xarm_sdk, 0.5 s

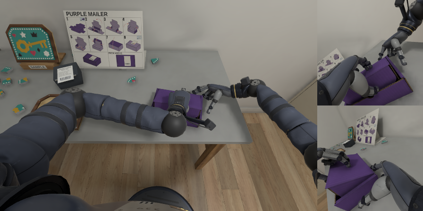R 562 -98 58, -53 61 -59, 76 65 0, 96, tips 15 -12 123, 24 104 125, 6 106 125, -10 40 66, -21 39 59. L 497 -20 101, 39 -7 -92, -92 1 -39, 58, tips 15 -9 124, 24 -82 125, 6 -82 125, -10 -40 70, -21 -39 60. Base. Camera 121 14 602, 57 11 -81, 19 -98 0
right.set_servo_cartesian([562.2, -98.0, 58.5, 180.0, -53.8, 130.8])
right.set_gripper_position(850)
right.move_thumb(15.1, -12.4, 123.0)
right.move_index(23.9, 103.9, 124.8)
right.move_middle(6.2, 106.4, 125.2)
right.move_ring(-9.6, 40.2, 66.3)
right.move_little(-21.2, 38.9, 59.4)
left.set_servo_cartesian([496.6, -19.6, 100.9, -156.8, -3.5, -92.3])
left.set_gripper_position(513)
left.move_thumb(15.1, -9.3, 124.4)
left.move_index(23.9, -82.2, 125.2)
left.move_middle(6.3, -82.2, 125.2)
left.move_ring(-9.8, -40.3, 69.7)
left.move_little(-21.1, -39.0, 59.5)
base.move(0.0, 0.0, 0.0)

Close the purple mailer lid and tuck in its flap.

right.set_servo_cartesian([561.8, -97.9, 58.0, 180.0, -53.8, 131.1])
right.move_thumb(14.4, -12.4, 123.0)
right.move_index(25.0, 106.9, 122.8)
right.move_middle(6.2, 106.0, 125.2)
right.move_ring(-9.6, 40.2, 66.4)
right.move_little(-21.0, 38.9, 59.3)
left.set_servo_cartesian([488.6, -19.0, 105.0, -173.0, -4.1, -91.2])
left.set_gripper_position(359)
left.move_thumb(15.0, -17.0, 123.5)
left.move_index(23.9, -82.4, 125.2)
left.move_middle(6.3, -82.1, 125.2)
left.move_ring(-10.5, -38.6, 67.6)
left.move_little(-20.9, -38.9, 59.5)
